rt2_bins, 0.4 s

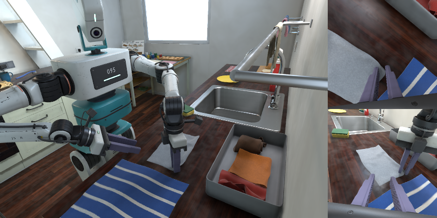R 381 -149 1001, 46 71 -53, 84 -54 0, 41. L 528 -95 924, 0 0 -100, 73 -68 0, 17. Base. Camera 823 -566 1444, -52 73 -44, 83 55 -6

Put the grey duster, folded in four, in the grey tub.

0 128 128 128 128 128 128 174 126 131 128 128 128 128 242 128 128 128
